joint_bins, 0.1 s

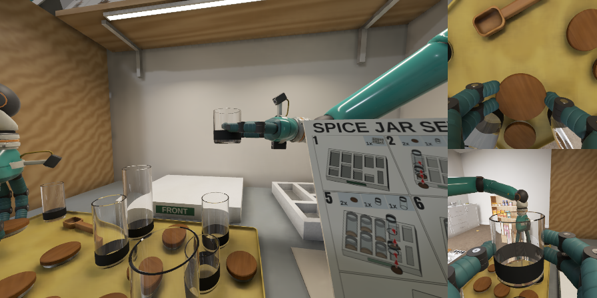R joints 121 74 -119 99 41 57 135, 517 -74 256, 1 100 1, 100 -1 1, 52, tips 0 -39 145, 12 30 146, -12 30 146. L joints 100 85 -85 98 -85 73 -112, 522 368 68, 3 1 -100, -84 -54 -3, 51, tips 0 34 145, 12 -34 146, -12 -35 146. Torso joints 394. Base. Camera 188 -13 236, 99 -14 -8, -14 -99 0

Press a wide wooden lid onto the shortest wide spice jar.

128 128 128 128 128 128 128 76 128 128 128 128 128 128 128 128 128 135 124 132 134 130 137 140 73 128 128 128 128 128 128 128 128 128 128 128 128 128
